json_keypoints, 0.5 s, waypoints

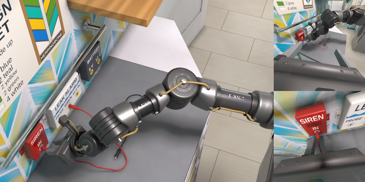R 756 46 993, 79 0 -62, 0 -100 0, 28. L 516 246 1155, 41 -86 -30, -91 -37 -20, 110. Camera 253 537 2020, 26 -60 -76, -93 -38 -2
{"right": {"points": [661.3, 46.0, 1067.1, 755.7, 70.2, 993.1, 755.8, 22.2, 993.2]}, "left": {"points": [466.4, 349.7, 1191.1, 456.8, 222.6, 1142.2, 575.0, 270.2, 1168.1]}}

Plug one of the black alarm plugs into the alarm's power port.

{"right": {"points": [595.7, -63.0, 1071.2, 659.6, 10.3, 996.9, 686.8, -29.2, 996.9]}, "left": {"points": [466.4, 348.6, 1191.4, 456.8, 221.6, 1142.3, 575.0, 269.3, 1168.3]}}
